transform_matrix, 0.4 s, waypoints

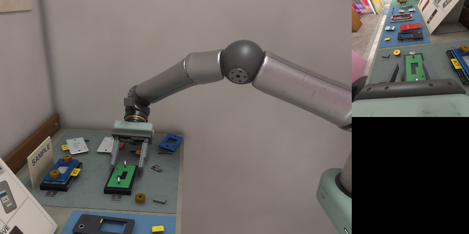R 667 -45 913, 3 81 -58, 100 -4 1, 65. Base. Camera 523 627 1337, 2 -92 -38, -100 -4 4
matrix: 0.016 0.999 0.035 0.667 0.579 -0.038 0.814 -0.045 0.815 0.007 -0.579 0.913; gripper: 0.065
base: 0.000 0.000 0.000

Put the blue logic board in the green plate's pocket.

matrix: 0.264 0.896 0.357 0.644 0.534 -0.444 0.720 -0.060 0.803 0.001 -0.595 0.932; gripper: 0.034
